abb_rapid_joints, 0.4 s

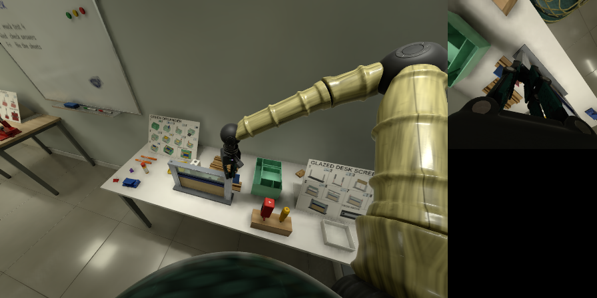R joints 122 35 48 123 102 58 -110, 597 -105 251, 0 0 -100, -9 100 0, 19. Torso joints 719. Base. Camera 133 -12 825, 74 -10 -66, -14 -99 0
MoveAbsJ [121.6,34.9,48.2,123.3,101.6,58.2,-109.7], vmax, fine, tool0;
g_MoveTo 19.3;
Set_torso [719.1];
Set_base [0.0,0.0,0.0];

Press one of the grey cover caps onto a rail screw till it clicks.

MoveAbsJ [121.1,34.6,48.0,123.1,101.1,57.7,-109.4], vmax, fine, tool0;
g_MoveTo 0.0;
